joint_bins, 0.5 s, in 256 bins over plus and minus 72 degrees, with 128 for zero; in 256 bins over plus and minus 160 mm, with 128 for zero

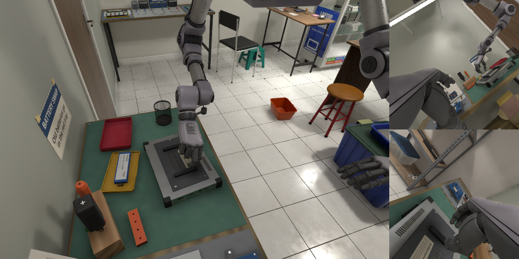R joints -32 14 109 3 -30 -12, 322 -354 103, 20 -26 -94, 94 31 12, 31, tips 15 24 124, 23 70 125, 5 70 125, -11 40 66, -27 37 60. L joints 33 8 42 85 -93 -105, 508 104 160, 0 -68 -73, 0 73 -68, 96, tips 15 12 123, 26 -105 124, 5 -106 125, -16 -106 122, -40 -102 103. Torso joints 649. Base. Camera 827 -393 688, -75 9 -66, 12 99 0

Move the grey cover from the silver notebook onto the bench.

141 144 117 176 110 120 84 128 128 128 128 128 128 128 128 128 128 128 128 128 128 128 128 128 129 128 128 128 255 128 128 128 128 128 128 128 128 128 128 128 128 128 128 128 128 128 128 128
